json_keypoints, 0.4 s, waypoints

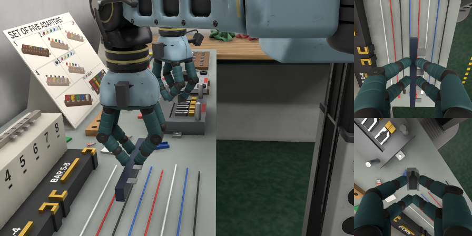R 322 71 135, 0 -1 -100, -77 64 0, 14, tips 19 -15 130, 19 15 130, -19 4 127, -19 -7 127. L 355 348 136, 0 0 -100, -100 1 0, 5, tips 18 11 130, 19 -10 130, -19 -10 130, -19 11 130. Base. Camera 239 819 392, 10 -92 -39, -100 -10 -2
{"right": {"points": [322.4, 71.6, 255.4, 335.0, 59.9, 135.4, 308.8, 81.9, 135.4], "thumb": [18.5, -14.9, 129.8], "index": [18.6, 15.5, 130.3], "middle": [-18.6, 4.2, 127.3], "ring": [-18.6, -7.0, 127.4]}, "left": {"points": [354.9, 348.2, 255.7, 342.6, 348.2, 135.6, 367.7, 348.0, 135.7], "thumb": [17.9, 10.9, 130.3], "index": [18.6, -10.4, 130.1], "middle": [-18.6, -10.5, 130.1], "ring": [-18.6, 10.6, 130.2]}, "base": [0.0, 0.0, 0.000]}

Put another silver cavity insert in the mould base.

{"right": {"points": [321.7, -44.9, 255.2, 331.3, -53.5, 135.5, 323.1, -35.3, 135.2], "thumb": [18.5, -2.8, 124.8], "index": [18.6, -5.5, 120.3], "middle": [-18.6, -6.9, 121.2], "ring": [-18.6, 4.1, 121.4]}, "left": {"points": [354.6, 347.9, 256.7, 344.9, 348.1, 136.7, 364.9, 348.0, 136.7], "thumb": [17.7, -12.2, 118.3], "index": [19.6, 26.6, 103.1], "middle": [-17.6, 27.6, 100.1], "ring": [-17.6, -28.3, 99.2]}}
